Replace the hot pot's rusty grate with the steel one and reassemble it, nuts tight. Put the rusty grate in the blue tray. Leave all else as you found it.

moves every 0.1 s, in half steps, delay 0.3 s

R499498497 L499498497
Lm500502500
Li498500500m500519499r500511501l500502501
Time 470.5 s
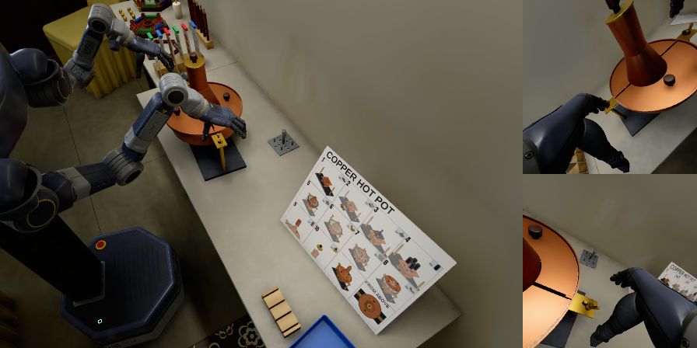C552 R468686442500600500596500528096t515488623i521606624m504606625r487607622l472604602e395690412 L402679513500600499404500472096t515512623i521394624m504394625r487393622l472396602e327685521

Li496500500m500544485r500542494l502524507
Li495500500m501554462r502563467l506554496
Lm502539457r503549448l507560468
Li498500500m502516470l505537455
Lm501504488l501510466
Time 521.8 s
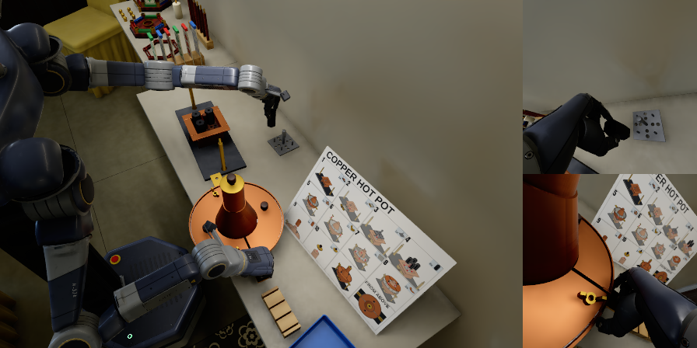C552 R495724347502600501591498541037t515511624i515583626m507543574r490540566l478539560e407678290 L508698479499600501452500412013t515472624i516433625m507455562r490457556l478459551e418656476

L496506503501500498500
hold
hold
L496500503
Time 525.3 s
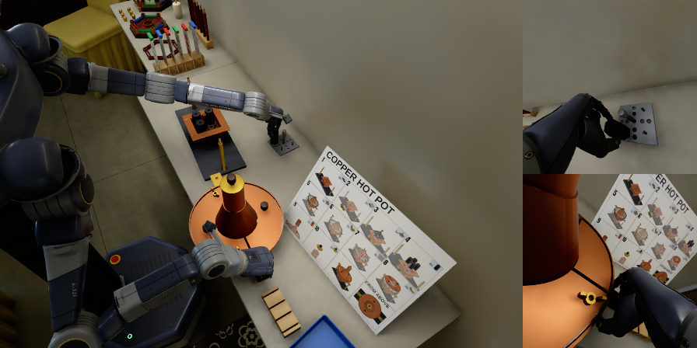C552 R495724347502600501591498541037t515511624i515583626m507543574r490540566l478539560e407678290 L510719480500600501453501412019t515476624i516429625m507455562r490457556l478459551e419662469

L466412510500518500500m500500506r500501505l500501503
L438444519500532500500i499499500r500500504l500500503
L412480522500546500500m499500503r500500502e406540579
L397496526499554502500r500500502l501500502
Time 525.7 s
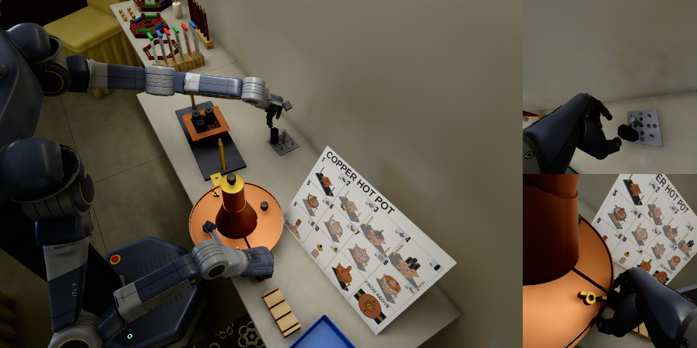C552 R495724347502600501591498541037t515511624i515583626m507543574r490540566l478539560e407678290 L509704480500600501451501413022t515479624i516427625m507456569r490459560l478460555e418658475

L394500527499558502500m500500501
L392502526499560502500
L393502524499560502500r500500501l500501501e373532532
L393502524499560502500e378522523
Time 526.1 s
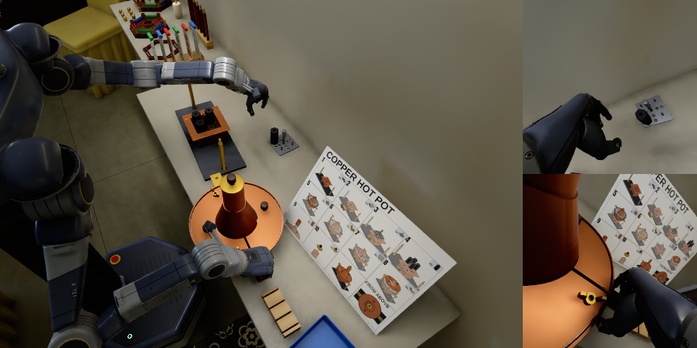C552 R495724348502600501591498541037t515511624i515583626m507543574r490540566l478539560e407678290 L492697485501600501426501433023t515480624i515426625m506456573r490460565l478460558e399665491

L393502524497558501500e384518511
L400500523497556501500
L410502521499552502500l501500500
L435512515500536500500
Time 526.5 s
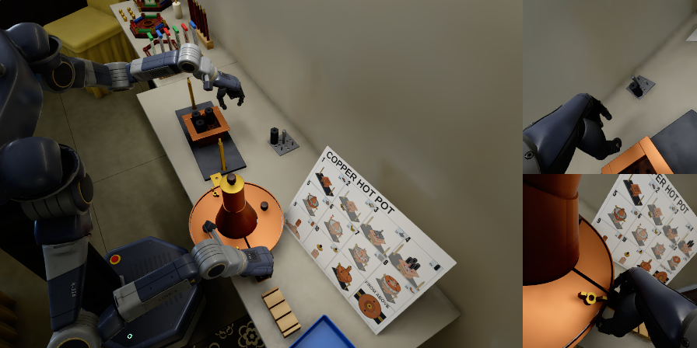C552 R495724348502600501591498541037t515511624i515583626m507543574r490540566l478539560e407678290 L468697490500600501404501471023t515480624i515426625m506456574r490460566l478461559e371673498

L465524508499518502500
L488522503499508502500
hold
L498502499
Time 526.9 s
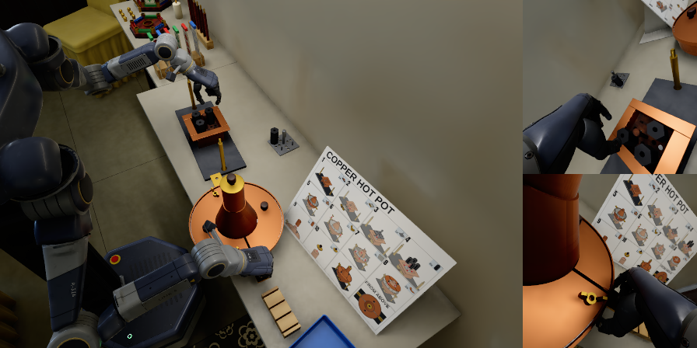C552 R495724348502600501591498541037t515511624i515583626m507543574r490540566l478539560e407678290 L450698495501600501400501507023t515480624i515426625m506456574r490460566l479461559e352676497

hold
hold
hold
L498502499498492499500
L499504497498486499500
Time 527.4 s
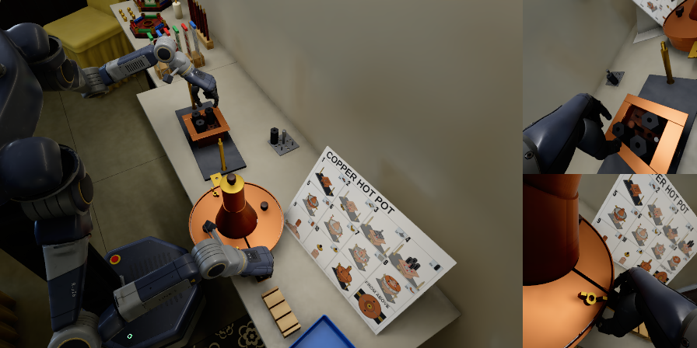C552 R495724348502600501591498541037t515511624i515583626m507543574r490540566l478539560e407678290 L448701495500600500401500510023t515480624i515426625m506456574r490460566l479461559e351677496

L499504497500482500500
L497506496500480500500
L497516496500484500500e496510489
L498526499500492500500e494508488
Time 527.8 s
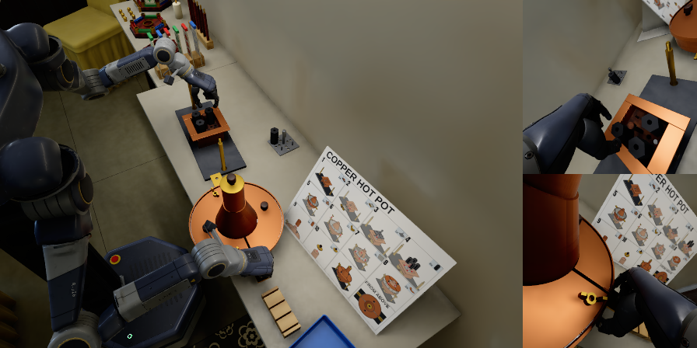C552 R495724348502600501591498541037t515511624i515583626m507543574r490540566l478539560e407678290 L448701495500600499400500503023t515480624i515426625m506456574r490460566l479461559e350678494

L498528499
L498526499
L498516499
hold
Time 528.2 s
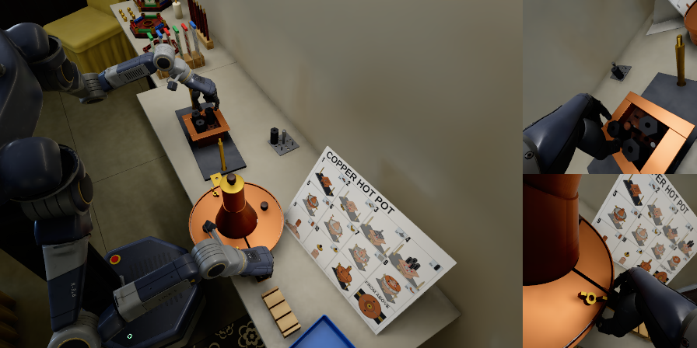C552 R495724348502600501591498541037t515511624i515583626m507543574r490540566l478539560e407678290 L448706494500600499400500494023t515480624i515426625m506456574r490460566l479461559e349680492

hold
Lt500497500i500504500
L498500499t500496500
Lt500496500i500504500
Lt500496500i500504500
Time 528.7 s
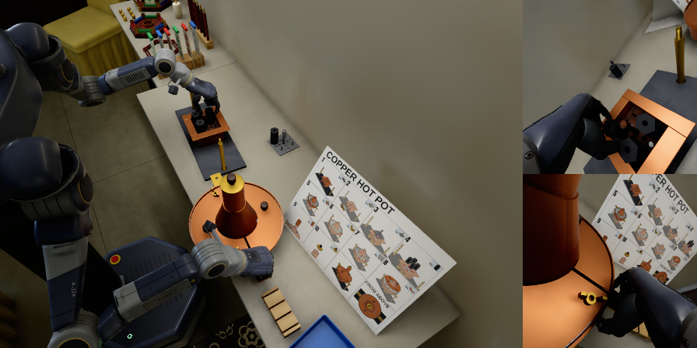C552 R495724348502600501591498541037t515511624i515583626m507543574r490540566l478539560e407678290 L448709494500600499400500494023t515480624i515426625m506456574r490460566l479461559e349682490

Li500504500
Lt500497500i500505500
Lt500501500i500501500
Lt500495499i501506499m500500499r500500499l500500499
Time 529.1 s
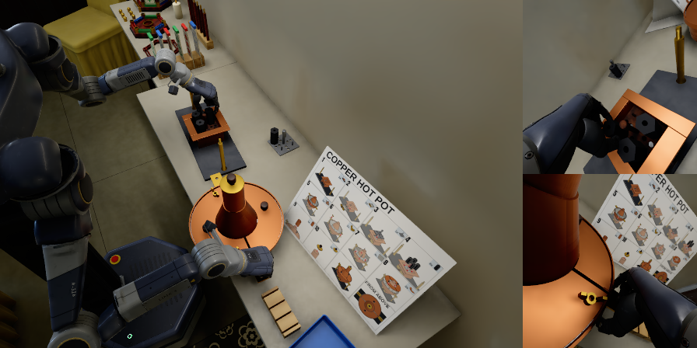C552 R495724348502600501591498541037t515511624i515583626m507543574r490540566l478539560e407678290 L448709494500600499400500494016t515475624i515431625m507456574r490460566l479461559e349682490

Lt501489497i502511497m500500497r500500497l500500497
L497496501t501486496i502513496l501500497
L497484501t501487497m500500497r500500497
L498470499t501486497i502513496m500500497r500500497l501499497
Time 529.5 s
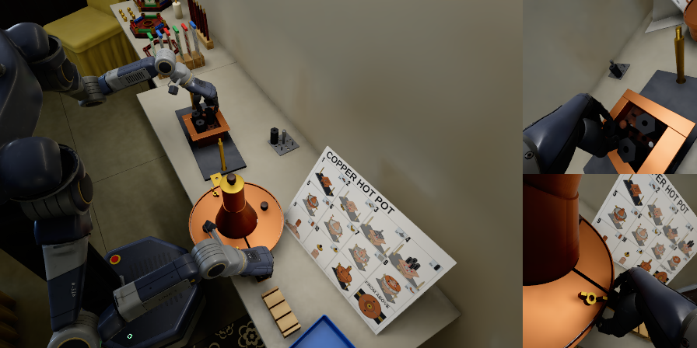C552 R495724348502600501591498541037t515511624i515583626m507543574r490540566l478539560e407678290 L448709494500600499400500494014t515474624i515433625m507456573r490460566l479461559e349682490

L499460497m500500497
L504454497m500500497r500500497l500500498
L524454492m500500497r500499497l500500498
L549462481
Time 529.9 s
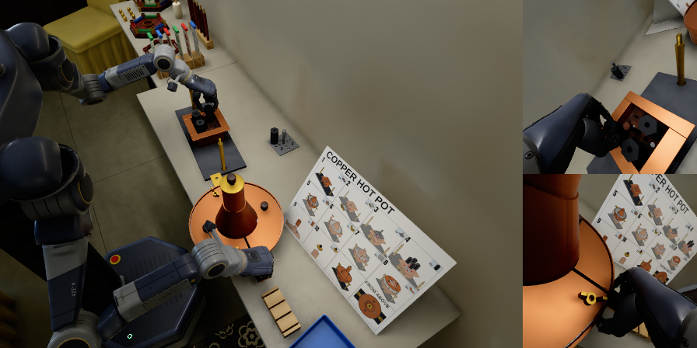C552 R495724348502600501591498541037t515511624i515583626m507543574r490540566l478539560e407678290 L448705494500600499400500494013t515473624i516434625m507456569r490460562l479460555e349681491

L577478470m500500497r500499497l500499498e576468530
L593492465e590468521
L598498463500502500500e593472509
L599498461m500499498r500499499l500499499e594472499
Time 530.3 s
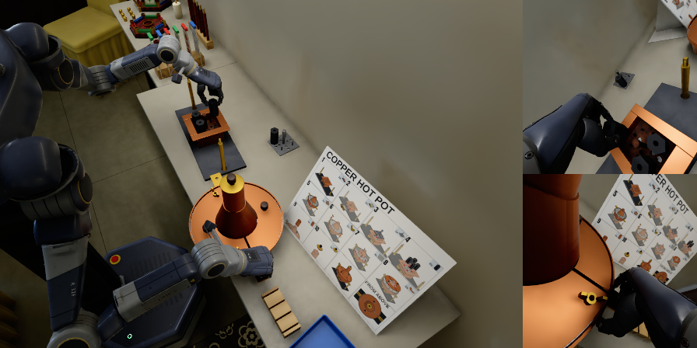C552 R495724348502600501591498541037t515511624i515583626m507543574r490540566l478539560e407678290 L456696491500600499400500494013t515473624i516434625m507456566r490459558l479460553e357676497

L599498461501502498500e593470492
L601498462e592468484
L600500464499502497500
L598498463t502486497r499499499
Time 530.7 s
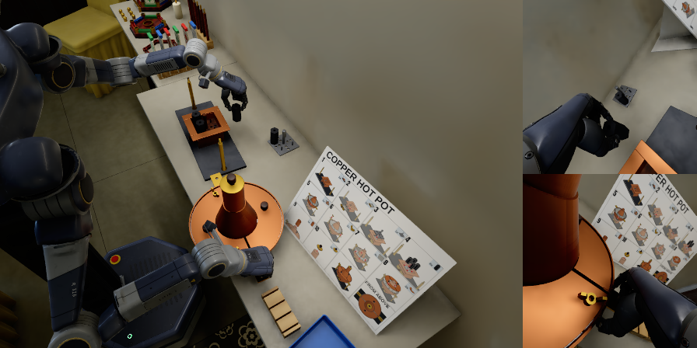C552 R495724348502600501591498541037t515511624i515583626m507543574r490540566l478539560e407678290 L478696483499600499400499495013t515473624i516434625m507456563r490458557l478459551e377669500

L598498463501502498500
L595502464501502498500
L576516472
L551528482
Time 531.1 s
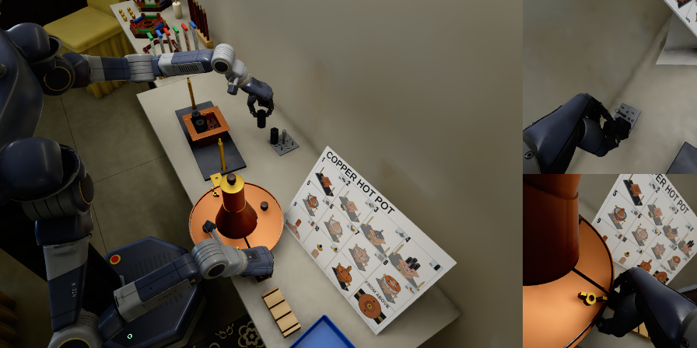C552 R495724348502600501591498541037t515511624i515583626m507543574r490540566l478539560e407678290 L501695475499600499400499497013t516473624i516434625m507455562r490457556l478459551e398662494

L526532492
L506530501
L496520505
hold
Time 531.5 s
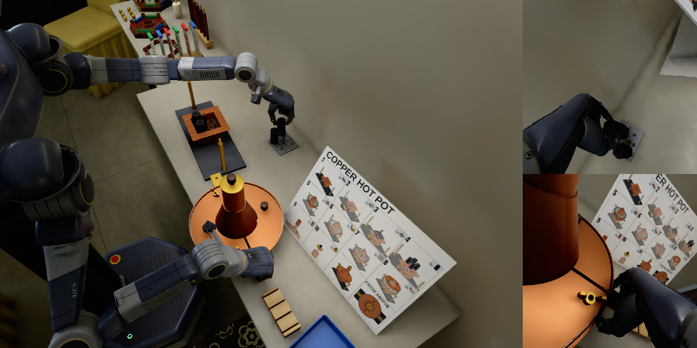C552 R495724347502600501591498541037t515511624i515583626m507543574r490540566l478539560e407678290 L516699469500600499400499498013t516473624i516433625m507455562r490457556l478459551e413656484

hold
hold
L499516502
L499536502502500501500e506502492
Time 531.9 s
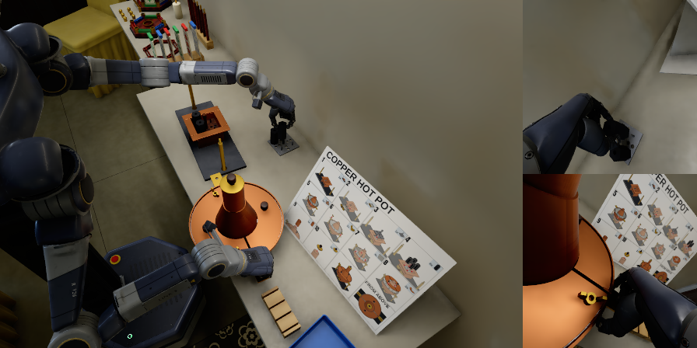C552 R495724348502600501591498541037t515511624i515583626m507543574r490540566l478539560e407678290 L516703469500600499400500497013t516473624i516433625m507455562r490457556l478459551e413658482

L500548500
L500548500504500502500
L497540501
L497528501
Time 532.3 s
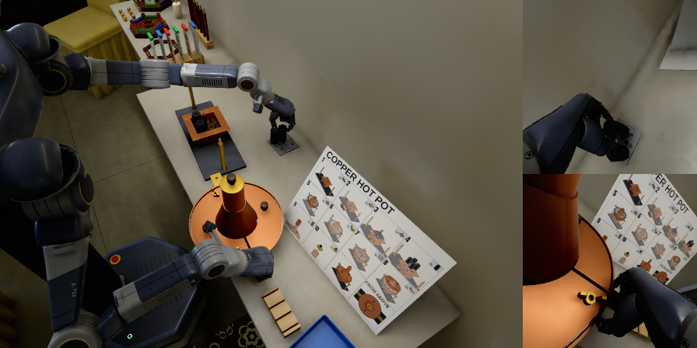C552 R495724347502600501591498541037t515511624i515583626m507543574r490540566l478539560e407678290 L517708470500600500400500497013t516473624i516433625m507455562r490457556l478459551e413658482

L498524499
L497522501
L497520501
L497518501
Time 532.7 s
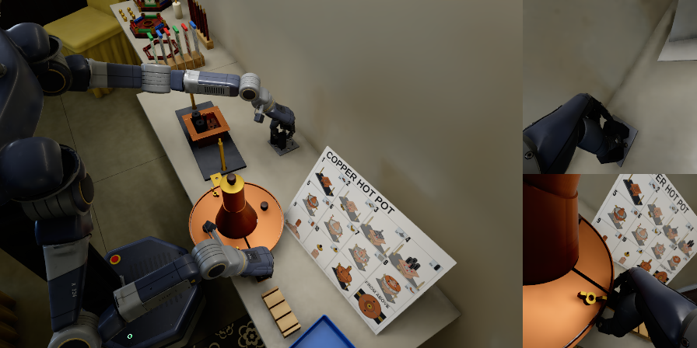C552 R495724347502600501591498541037t515511624i515583626m507543574r490540566l478539560e407678290 L517717469499600501400499498013t516473624i516433625m507455562r490457556l478459551e414660479

hold
L497502501
hold
hold
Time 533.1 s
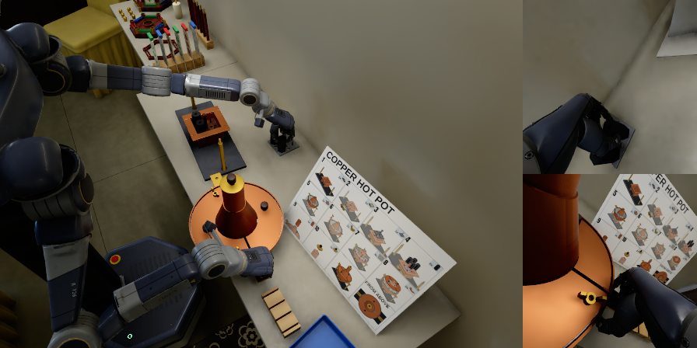C552 R495724347502600501591498541037t515511624i515583626m507543574r490540566l478539560e407678290 L517721470499600501400499498013t516473624i516434625m507455562r490457556l478459551e414662477

Lt500493498i500507498
L497500501t500499500i500500501
Lt500501500i500498500
L497498501t500503500i500497500
L496484500t500504500i500497500
L496468500t500505500i500496500m500501503r500501502l500501501
L497456501m500501507r501503503l501502505
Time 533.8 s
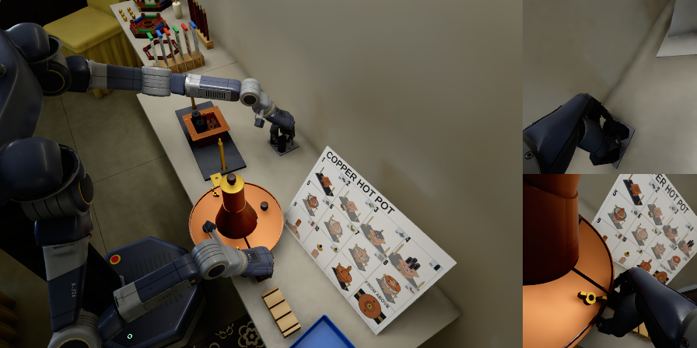C552 R495724347502600501591498541037t515511624i515583626m507543574r490540566l478539560e407678290 L517721470499600502400499498015t516474625i516432626m507455562r490457556l478459551e414662477

L497454501m500502507r500502506l500501504
L497470501t499501500m500500506r500501504l500501503
L497490501m500500505l501501504
Lr500500502l501501504
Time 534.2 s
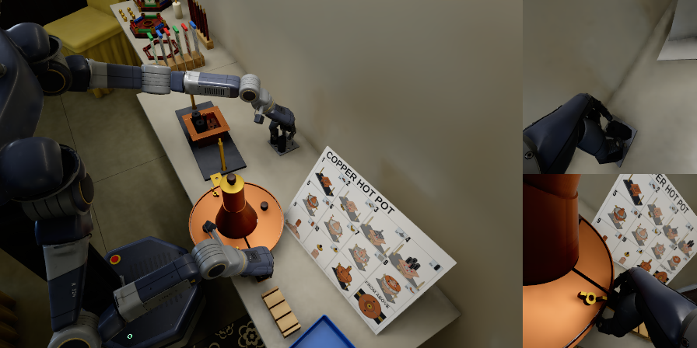C552 R495724347502600501591498541037t515511624i515583626m507543574r490540566l478539560e407678290 L517716469499600502400499497022t516479625i515428625m507456566r490459558l478460552e414661479

Li500499500r500500502
Lm499500501r500500502
Lt500503501i500495501m499500505
Lt500513501i502484502m499498521r500499502
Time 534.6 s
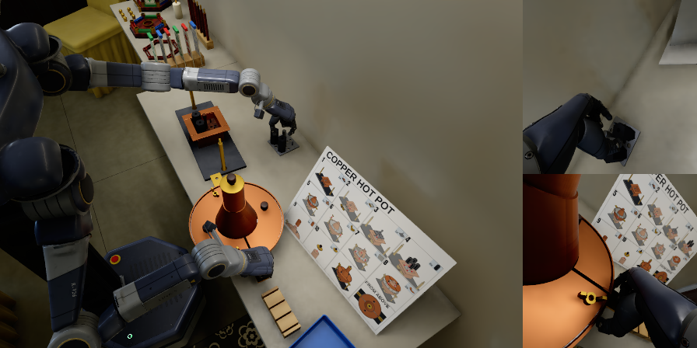C552 R495724347502600501591498541037t515511624i515583626m507543574r490540566l478539560e407678290 L517712470499600501400499497023t515480625i515427625m507457573r490460562l479461558e414659480

Lt500523500i503476501m499478542r500500502
Lt500526498i505476498m500445544
Lt500519497i507485497m501447527l500500501
Lt500510498i505493498m502462507
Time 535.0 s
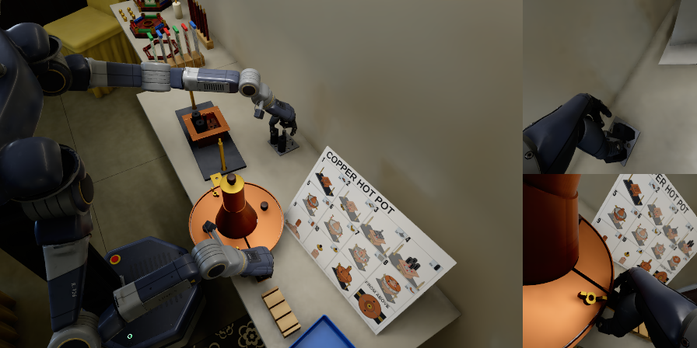C552 R495724347502600501591498541037t515511624i515583626m507543574r490540566l478539560e407678290 L517712470499600501400499497037t515488626i516415627m506457589r490459565l479461559e414659480

Lm501483500
hold
hold
L497478501t500496501i500504500m500504499
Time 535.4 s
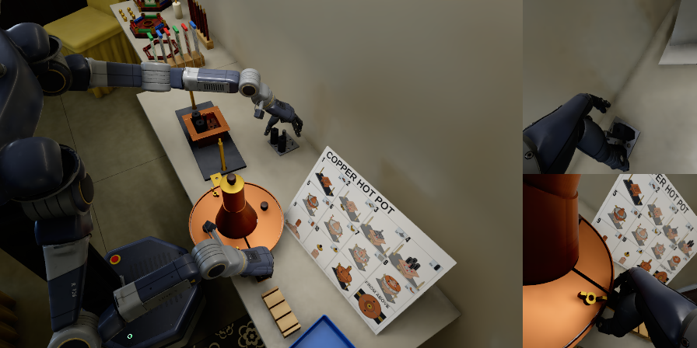C552 R495724347502600501591498541037t515511624i515583626m507543574r490540566l478539560e407678290 L517712470499600501400499497096t515512623i523396625m506399626r490460566l478461560e414659480

L493458501500498500500t500488501i500512500m500512499
L476446499500496500500t500486501i500510500m500511500e487486527
L452446499500494500500t500487500i500507498m500513500
L425466499500490500500t500488500i500509499m500512500
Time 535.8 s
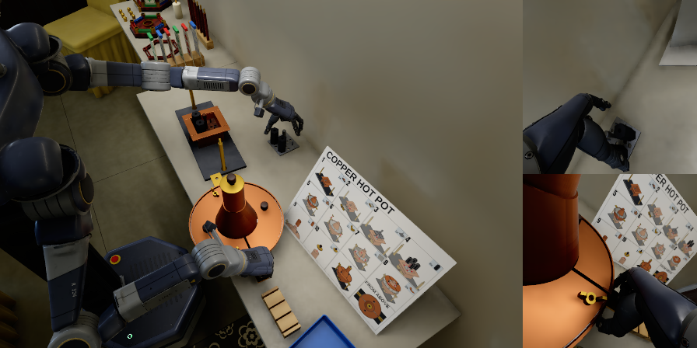C552 R495724347502600501591498541037t515511624i515583626m507543574r490540566l478539560e407678290 L517709470499600501400499497096t515510624i523400626m506397625r490460566l478461560e414659480

L404490500498486499500t500487500i500512500m500512500
L394500502498484499500t500487500i500513500m500512500e425542537
L394500504499484502500t500489500i500512500m500512500e423538530
L395502510499484502500t500491500i500512500m500512500e423538521
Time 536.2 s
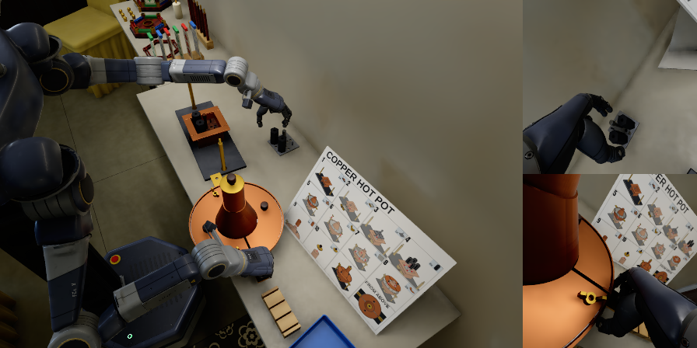C552 R495724347502600501591498541037t515511624i515583626m507543574r490540566l478539560e407678290 L505700469499600502400499491063t515492624i523414625m506414625r490460566l478461560e407660488

L396502517499484502500t500491500i500511500m500511500e420538515
L398502527499484502500t500492500i500505500m500505500e416536508
L402500533500486500500t500497500i500503500m500504500e412534502
L403500540500486500500m500501500e411530497
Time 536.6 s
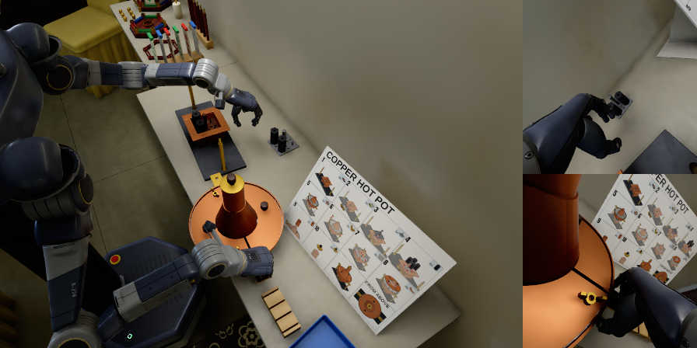C552 R495724348502600501591498541037t515511624i515583626m507543574r490540566l478539560e407678290 L482700471500600501402500479033t515478624i523430625m506429625r490460566l478461560e389669495

L407502546499484502500t500496499i500504499m500504499r500500499l501500499e412526493
L416502546499486502500t500498500i500501500m500501500r500500501l501500500e419522488
L425502540499488502500t500495499i500502500m500502500r500500499l500500499e428520483
L443502530500490500500t500501500i500499500m500499500r500500501l500499500e447512486
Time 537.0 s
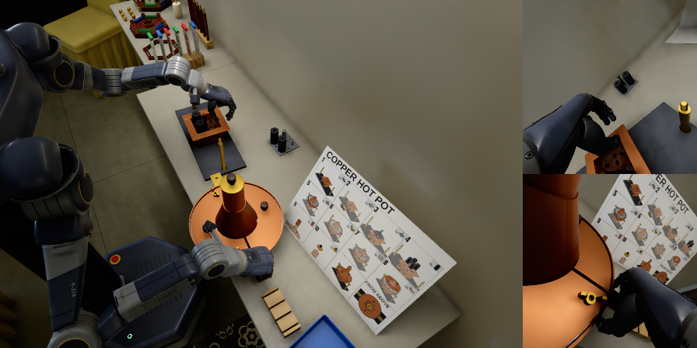C552 R495724348502600501591498541037t515511624i515583626m507543574r490540566l478539560e407678290 L461700478501600501405501468024t515473624i523434625m506434625r490460566l478461560e369677495

L462500519500494500500t500501500i500499500m500499500
L480500510
L492500503
Ll500501500
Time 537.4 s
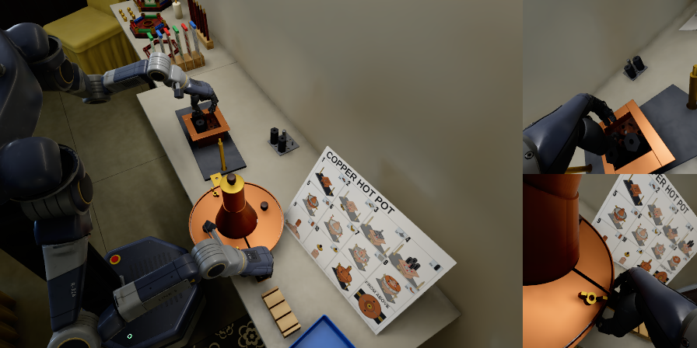C552 R495724348502600501591498541037t515511624i515583626m507543574r490540566l478539560e407678290 L447701486501600500409501460019t515470624i523436625m506436625r490460566l479461559e353681492

hold
hold
L497512501
L498524499
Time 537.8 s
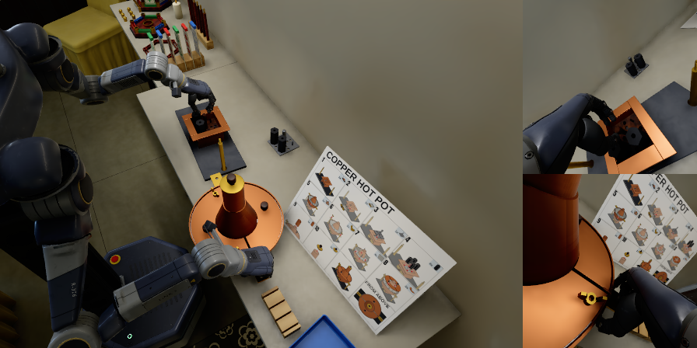C552 R495724348502600501591498541037t515511624i515583626m507543574r490540566l478539560e407678290 L445701487501600500409500459021t515471624i523435625m506435625r490460567l479461560e351682491

L496528498
L496526498500498500500
L498526499
L498522499
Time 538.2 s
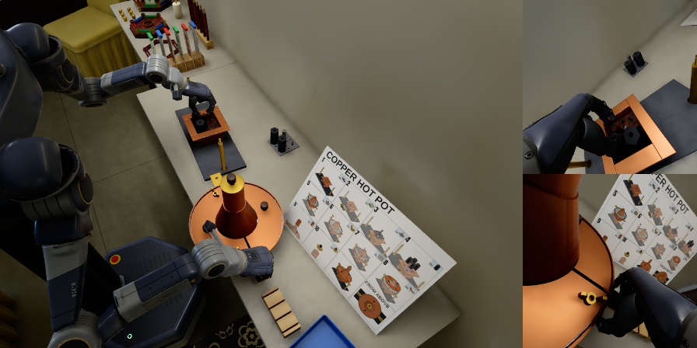C552 R495724348502600501591498541037t515511624i515583626m507543574r490540566l478539560e407678290 L445704487500600500409500459021t515471624i523435625m506435625r490460567l478461559e350683490

L498512499
hold
hold
Lt500497500i500503500m500504500
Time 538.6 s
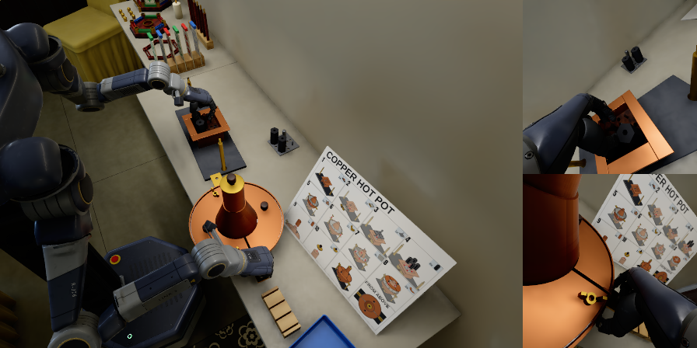C552 R495724348502600501591498541037t515511624i515583626m507543574r490540566l478539560e407678290 L445709486500600500409500459021t515471624i523435625m506435625r490460567l478461559e348685486

Lt500496500i500504500
Li500504500m500505500
Lt500497500i500504500m500505500
Lt500497500i500504500m500505500
Lt500497500i500504500m500505500
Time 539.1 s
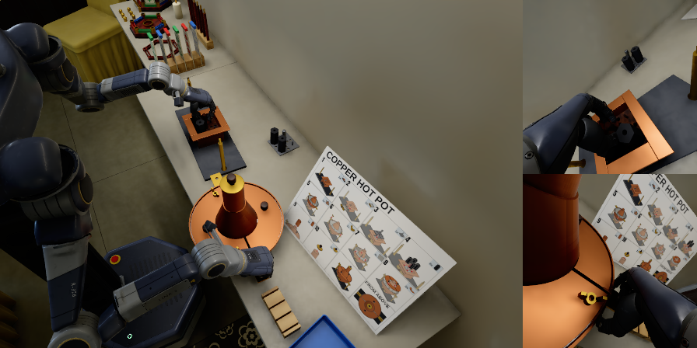C552 R495724348502600501591498541037t515511624i515583626m507543574r490540566l478539560e407678290 L445710486500600500409500459015t515468624i523438625m506438625r490460567l478461559e348685486

Lt500497500i500505500m500505500
Lt500496500i500505500m500505500
Lt500498500m500500499
Lt500497499i500501499m500502499r500500499
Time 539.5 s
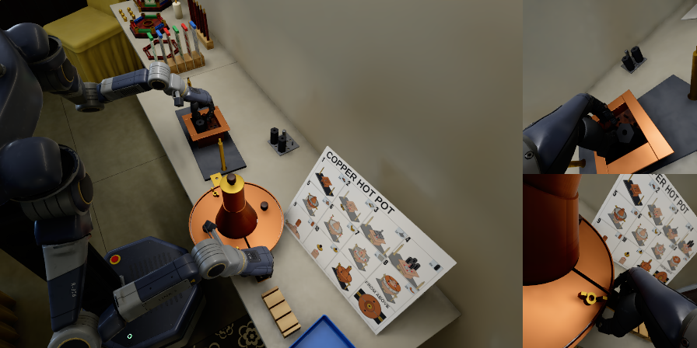C552 R495724348502600501591498541037t515511624i515583626m507543574r490540566l478539560e407678290 L445709486500600500409500459006t515465624i523443625m506444625r490460567l478461559e348685486

Lt501492497i499503498m500503498r500500497l501499498
hold
Li499504498m499504498r500500497l501499497
L498488499r500500497
L498476499t500493498r500500497l500500498
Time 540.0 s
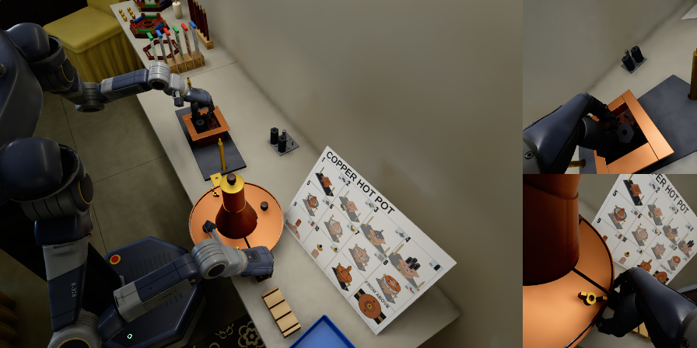C552 R495724348502600501591498541037t515511624i515583626m507543574r490540566l478539560e407678290 L445710486500600500409500459003t515463624i524445625m507446625r490460565l479461559e348685486

L498466499500500500500t500492498i499505499r500500497l500500498
L498464499r500500497l500500498
L498462499l500499498
L498458499t501492497i499506498m500504499r500499497l500499498e515480525
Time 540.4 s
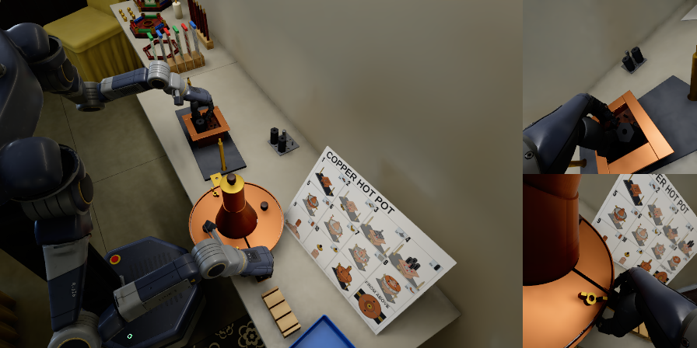C552 R495724348502600501591498541037t515511624i515583626m507543574r490540566l478539560e407678290 L445708486500600500409500459001t515463624i524445625m506447625r490460562l479460556e349685487

L502452496e521474530
L511448490500502500500t501491497i498507497l500499498
L539464470500506500500m500501500r500499499
L567482453500508500500
